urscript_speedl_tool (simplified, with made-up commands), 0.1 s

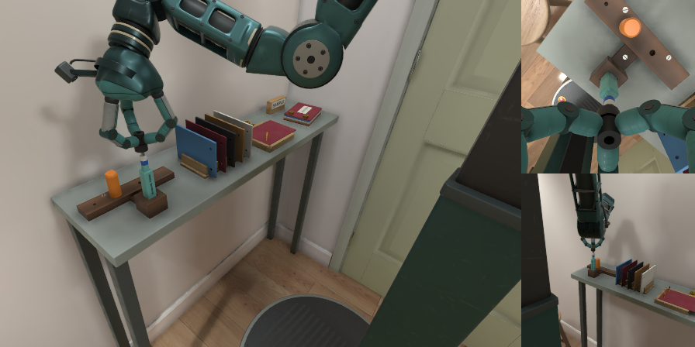R -195 256 457, 0 100 0, 41 0 91, 13, tips 0 -14 136, 14 8 136, -12 7 136. Base. Camera 412, 4 55 83, 100 -8 0

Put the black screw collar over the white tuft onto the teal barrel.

speedl(in_tool([-0.001, -0.001, 0.041, 0.00, 0.00, 0.00]), a=5)
rq_move(255)
set_thumb([0.000, 0.000, 0.000])
set_index([0.000, 0.000, 0.000])
set_middle([0.000, 0.000, 0.000])
set_base([0.000, 0.000, 0.00])
